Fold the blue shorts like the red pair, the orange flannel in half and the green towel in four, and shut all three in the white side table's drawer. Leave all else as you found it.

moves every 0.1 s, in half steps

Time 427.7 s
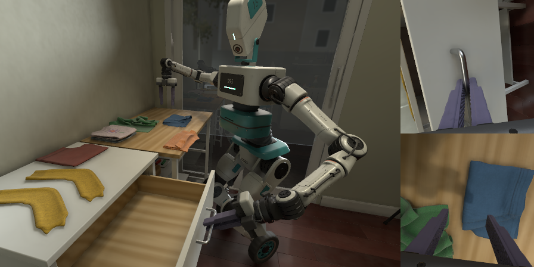C520 R448571584499600500597501477068e502526632 L514625376417551521550586489010e629565400

L498500501500500500526
hold
hold
hold
hold
hold
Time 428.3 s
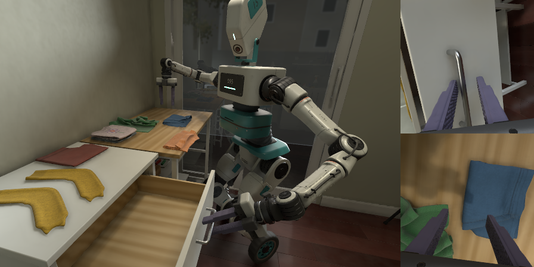C520 R448571584499600500597501477068e502526632 L514627376417552521551585489035e629565400

L496488500
L502486499
L513482495e511506513
R499500498 L535480491e521512526
L543472489e527514535
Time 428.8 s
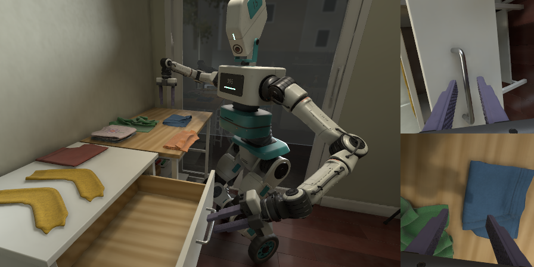C520 R448571584499600500597501477068e502526632 L518623374417552521550586489036e631566403

L532458494499500503500e521514531
L514444499e517502517
L503428501500500504500e517484504
L497418503
L495422504500500504500
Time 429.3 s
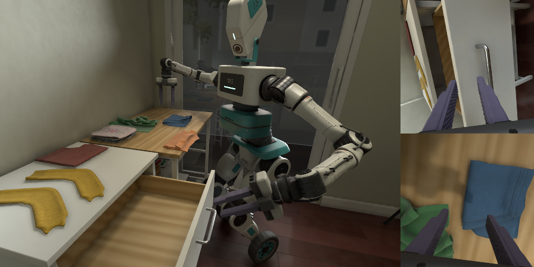C520 R448571584499600500597501477068e502526632 L522604374415549520548587488036e637564407

L491434504500500506503
L487458505
L479476506501502502505
L461486509e486488475
L445490513e478484466
